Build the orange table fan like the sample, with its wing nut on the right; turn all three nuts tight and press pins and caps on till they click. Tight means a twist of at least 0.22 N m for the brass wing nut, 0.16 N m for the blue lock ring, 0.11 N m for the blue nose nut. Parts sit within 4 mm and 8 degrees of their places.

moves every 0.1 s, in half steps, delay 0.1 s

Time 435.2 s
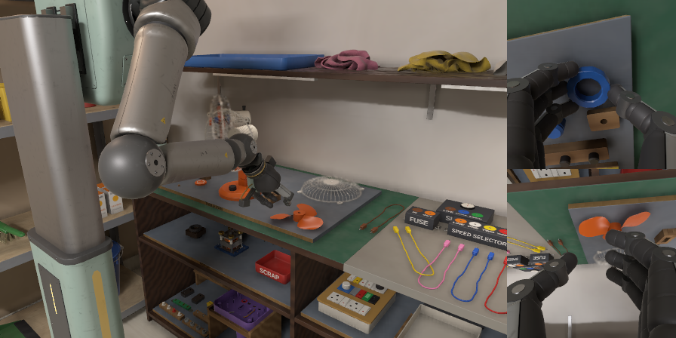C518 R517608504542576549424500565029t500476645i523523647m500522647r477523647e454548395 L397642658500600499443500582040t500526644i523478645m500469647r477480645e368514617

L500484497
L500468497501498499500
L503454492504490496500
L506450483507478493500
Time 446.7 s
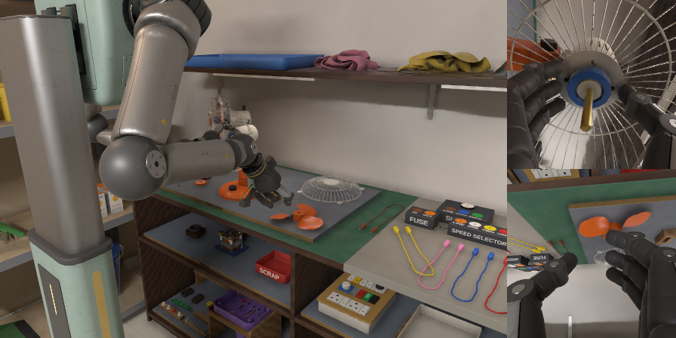C518 R518608504542576549424500565029t500476645i523523647m500522647r477523647e454549395 L479589605563504578494401510059t500538645i523464646m500462646r477464646e367568568

L496504501444502430500t500500501
L494504500430500415500
L494500500429500410500e485504481
L497500500428500409500t500499500
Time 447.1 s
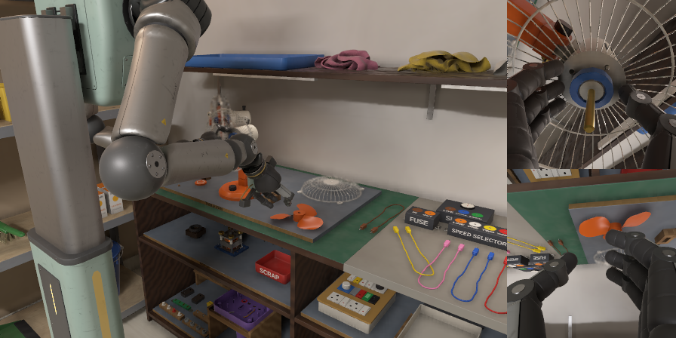C518 R518608504542576549424500565029t500476645i523523647m500522647r477523647e454549395 L479590605565503576455421542057t500538645i523464646m500464646r477464646e364569566

L497500500428500409500
L499500499428500409500
L499500499428500409500e494508473
L497502500428500409500
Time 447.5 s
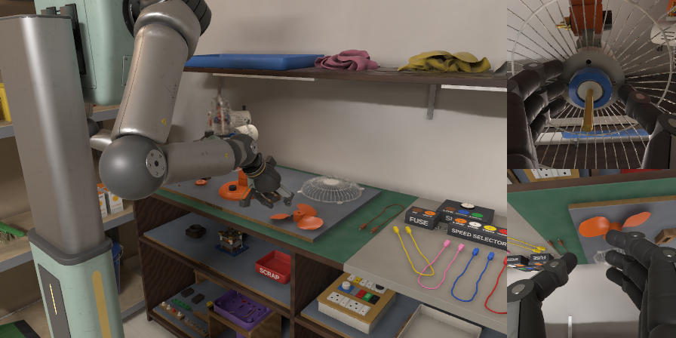C518 R518608504542576549424500565029t500476645i523523647m500522647r477523647e454548395 L478590605565500576425496565056t500538645i523464646m500464646r477464646e362570560

L499500499426500408500
L499500499428500409500
L499500499428500409500e502508460
L499500499428500409500
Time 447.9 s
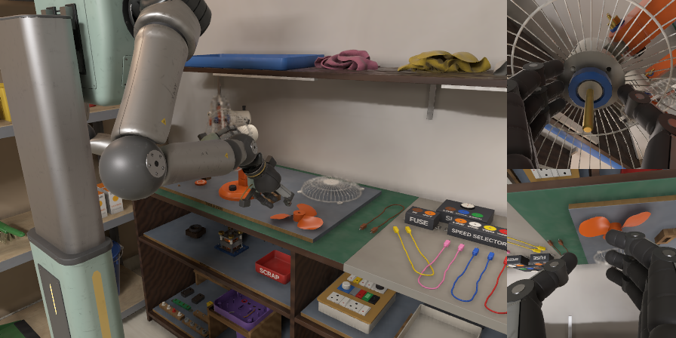C518 R518608504542576549424500565029t500476645i523523647m500522647r477523647e454548395 L478590605564497577456580540056t500537645i523464646m500464646r477464646e361573550

L499498499428500409500
L499500499428500409500
L499498499428500409500e506506456
L499498499428500409500
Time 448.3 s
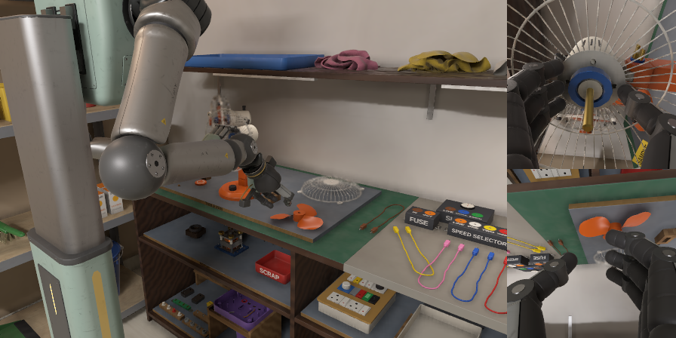C518 R518608504542576549424500565029t500476645i523523647m500522647r477523647e454548395 L479591605562497578519597488056t500537645i523464646m500464646r477464646e363574540

L499498499428500409500
L499498499426500408500e511502452
L499498499433500415500t500498500i500502500m500502500r500501501
L499498499460500447500t500495500i500505500m500505500r500505501
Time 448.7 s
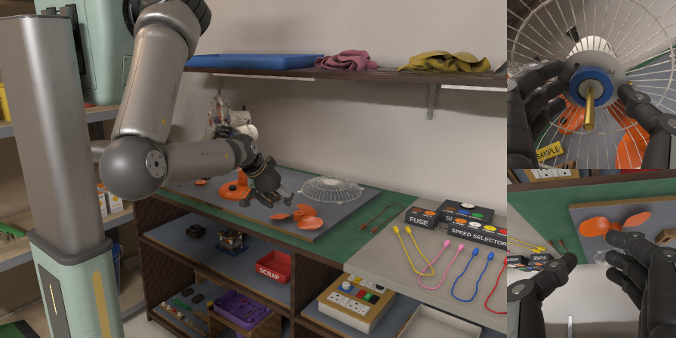C518 R518608504542576549424500565029t500476645i523523647m500522647r477523647e454549395 L479590605561499580571546447056t500537645i523464646m500464646r477464646e364575529

L497498500485500481500t500491500i500508500m500508500r500508500
Lt500489500i500511500m500511500r500511500
Lt500497500i500502500m500501500r500502500
Lt500489497i500504499m500505499r500504499
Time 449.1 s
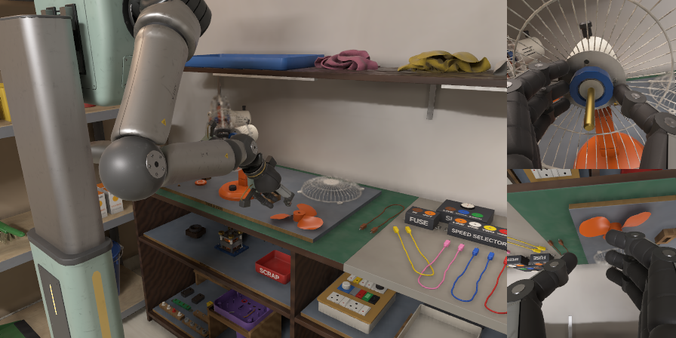C518 R518608504542576549424500565029t500476645i523523647m500522647r477523647e454549395 L479590604560499580577528442043t500531645i523472647m500470647r477472647e365575528

Lt500480493i500507498m500511497r500507498
Lt500474490i500511497m500515496r500512497
L499498501505500506500t500477491m500516496
L496498501531500537500t500476491i500510498m500522495r500509498
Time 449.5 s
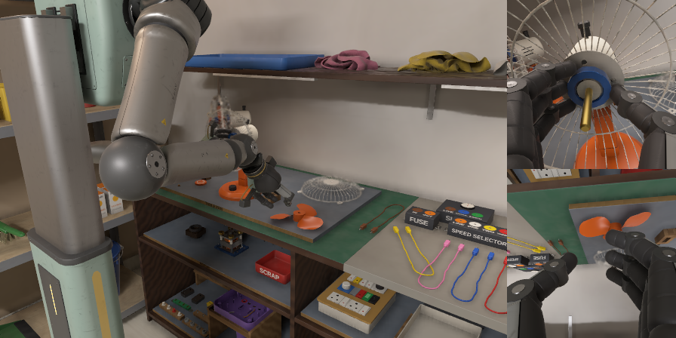C518 R518608504542576549424500565029t500476645i523523647m500522647r477523647e454549395 L479590604561499580576529442041t500526644i523477645m500468647r477479645e365575528

L496498501556500570500m500523494
L496498501568500587500e491498552
L496498501571500590500
L496498501572500591500t500476491r500506498
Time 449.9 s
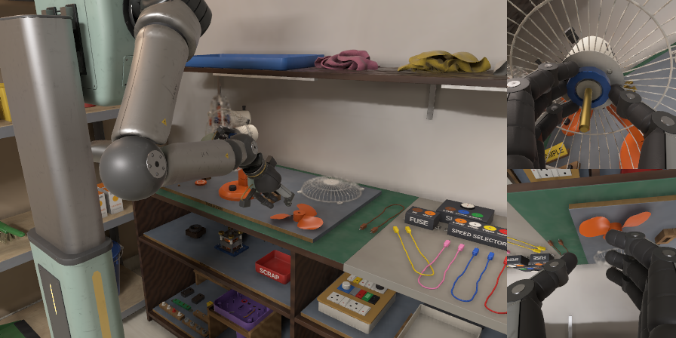C518 R518608504542576549424500565029t500476645i523523647m500522647r477523647e454548395 L479591605561498579554575461040t500526644i523478645m500469647r477480645e364575535

L496498498572502591500
L497498500572502591500e490494555
L497498500571500590500
L497496500572500591500
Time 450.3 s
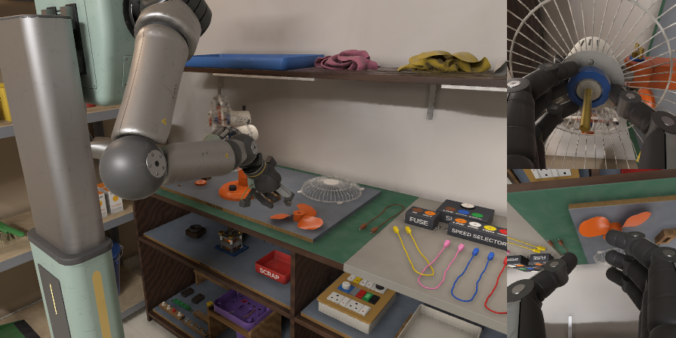C518 R518608504542576549424500565029t500476645i523523647m500522647r477523647e454549395 L479591605564497577483597518040t500526644i523478645m500469647r477480645e362573548

L497496500572500591500
L497496500572500591500
L499498499572500591500e502488544
L499498499572500591500
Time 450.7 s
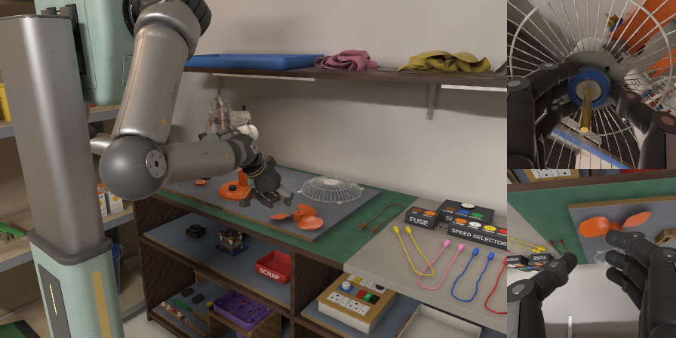C518 R518608504542576549424500565029t500476645i523523647m500522647r477523647e454548395 L478590605565499576432544559040t500526644i523478645m500469647r477480645e361571557

L499498501572500591500
L500498500572500591500
L500500500574500592500
L500500500574500592500e514492530
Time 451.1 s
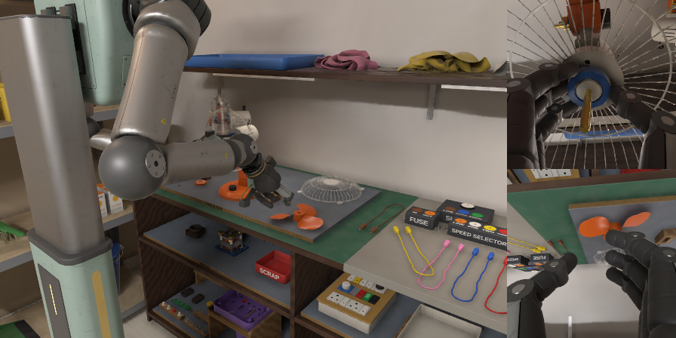C518 R518608504542576549424500565029t500476645i523523647m500522647r477523647e454548395 L479590605565501576431461560040t500526644i523479645m500469647r477480645e363569564

L500500500572500591500
L500502500574500592500
L500502500568500587500
L500502500543500556500
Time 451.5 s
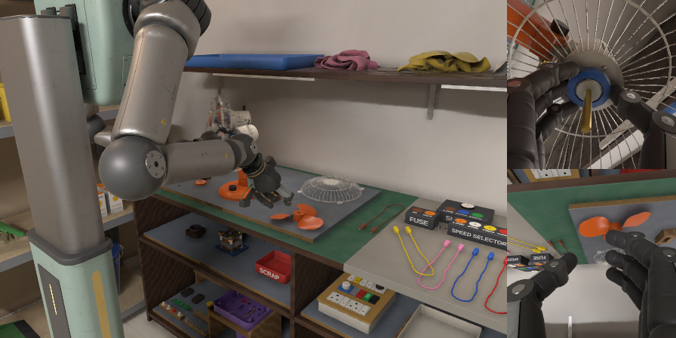C518 R518608504542576549424500565029t500476645i523523647m500522647r477523647e454549395 L479589605564503577470409528040t500527644i523479645m500469647r477480645e366568568

L499504499515500522500
hold
hold
Lt500482495i500507498m500517497r500505499
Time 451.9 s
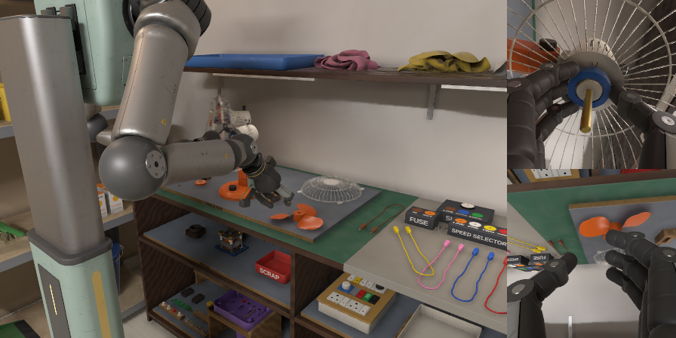C518 R518608504542576549424500565029t500476645i523523647m500522647r477523647e454549395 L479589605563503578494401509040t500527644i523479645m500469647r477481645e367568569

Lt500494498i500502499m500506499r500502499
Lt500501500i500499500m500499500r500499500
L499502501
Li500498500m500498500r500498500
Lt500499500r500498500
Lt500502500i500496500m500496500r500496500
Lt500506500i500491501m500493500r500490501
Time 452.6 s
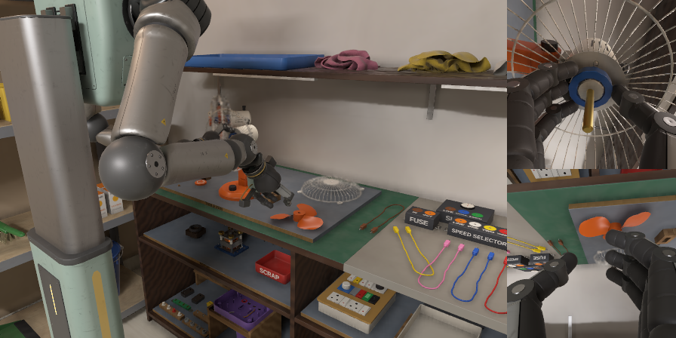C518 R518608504542576549424500565029t500476645i523523647m500522647r477523647e454549395 L479590605563504578495401509044t500530644i523477645m500468647r477479645e367568569

Lt500510500i500488501m500493500r500487501
Lt500510500m500496500r500489501
Lt500510500m500499500r500493501
Li500497500m500501500
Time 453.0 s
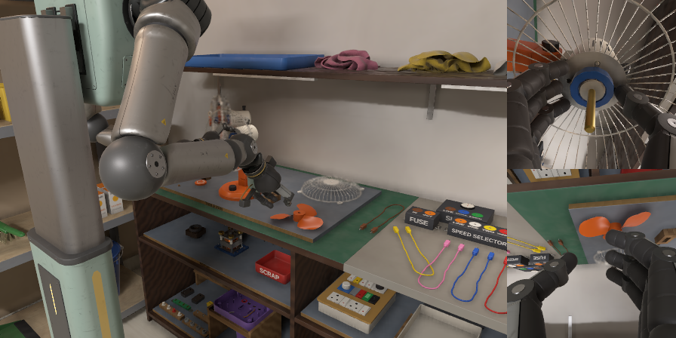C518 R518608504542576549424500565029t500476645i523523647m500522647r477523647e454549395 L479590605563504578495401509058t500537644i523466646m500461647r477467646e367568569

L499498499495500494500t500506501m500502500
L496498498471502462500m500503500r500499500e492498500
L496500498444502427500
L496500498430502412500t500501501
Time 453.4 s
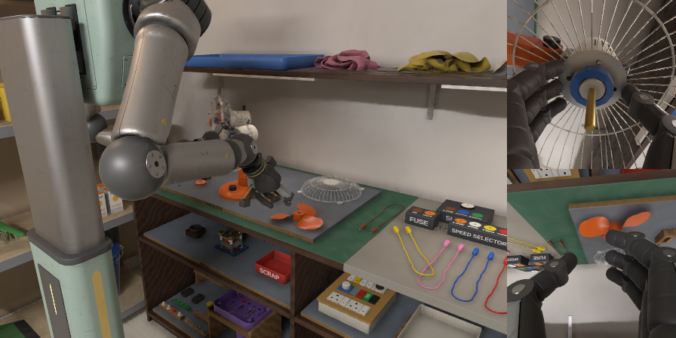C518 R518608504542576549424500565029t500476645i523523647m500522647r477523647e454548395 L479590605564503577483403518062t500542645i523465646m500463647r477465647e366568568

L496500498426502410500t500499500e482506481
L497500500426500410500t500497500
L497500500426500410500t500495500
L499502499425500409500t500495500e490508474
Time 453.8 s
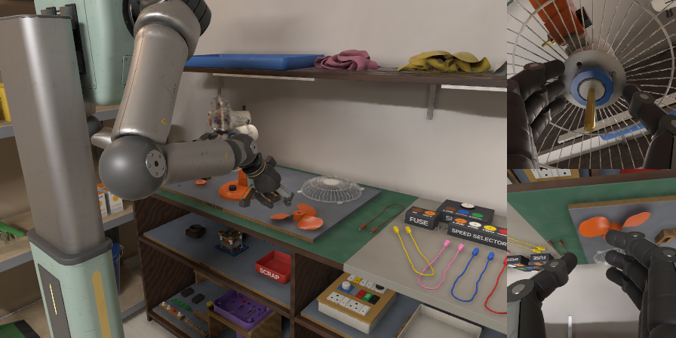C518 R518608504542576549424500565029t500476645i523523647m500522647r477523647e454548395 L478590605566501575434454559061t500542645i523465646m500464647r477464647e363569564

L499500499426500410500
L497500500428500409500
L499500499428500409500
L499500499428502409500e499508463
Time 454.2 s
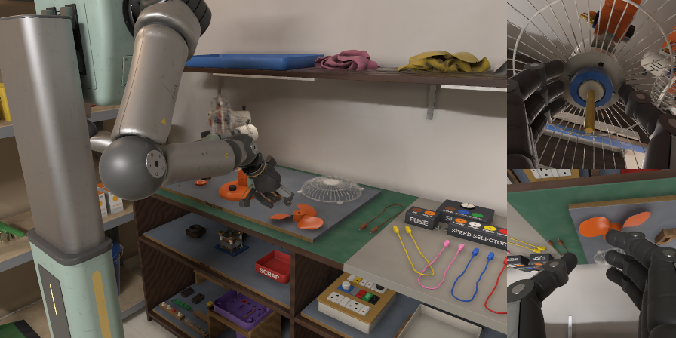C518 R518608504542576549424500565029t500476645i523523647m500522647r477523647e454549395 L478590605566498575434548558057t500538645i523465646m500464647r477464647e361572555

L499500499426502410500
L499500499426500410500
L499500499426500410500e506508456
L499498499428500409500
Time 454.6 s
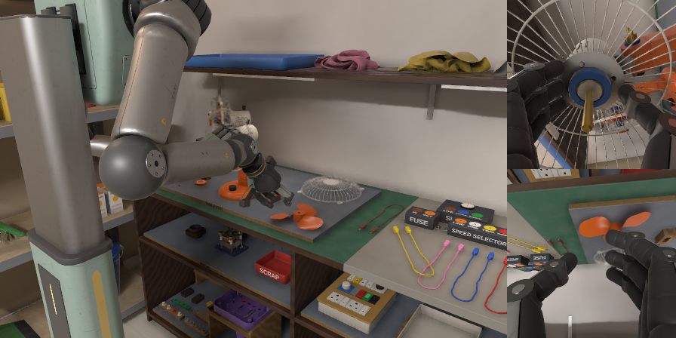C518 R518608504542576549424500565029t500476645i523523647m500522647r477523647e454548395 L479591605564497577486598516056t500538645i523465646m500464647r477464647e361574546

L499498499428500409500
L499498499426500410500e508506455
L499498499426500410500
L499498499428500409500
